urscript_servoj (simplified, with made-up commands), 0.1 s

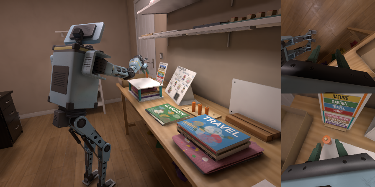R joints 83 -2 -23 53 9 -82 22, 746 -133 195, 57 -2 -82, -4 -100 -1, 46. L joints 107 66 -65 126 104 -108 -29, 361 299 292, 0 -2 -100, 100 -2 0, 50. Torso joints 468. Base. Camera -669 -1200 535, 73 61 -31, 62 -78 -7
right: servoj([1.4427, -0.0375, -0.4085, 0.9276, 0.1526, -1.4247, 0.3916])
right: rq_move(149)
left: servoj([1.8598, 1.1565, -1.1380, 2.2068, 1.8146, -1.8774, -0.5043])
left: rq_move(138)
set_torso([0.468])
set_base([0.000, 0.000, 0.0000])

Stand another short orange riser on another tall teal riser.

right: servoj([1.3817, -0.0115, -0.4083, 1.1325, 0.1408, -1.5660, 0.4257])
